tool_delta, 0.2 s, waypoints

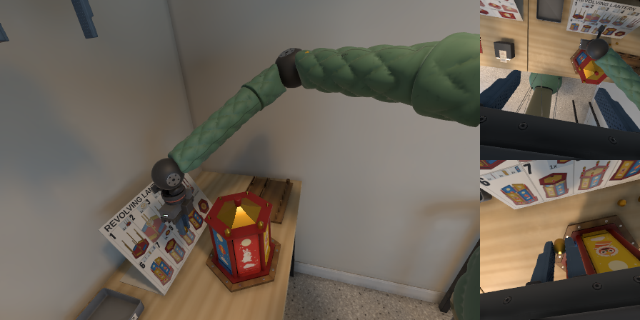R -230 516 517, 0 100 0, 31 0 95, 17. L -267 -36 361, 0 100 0, 39 0 92, 110. Base. Camera 710, -5 48 88, 100 9 0

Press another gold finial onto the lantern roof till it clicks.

R471517459500500500483 L499501500500500500500 B500500500
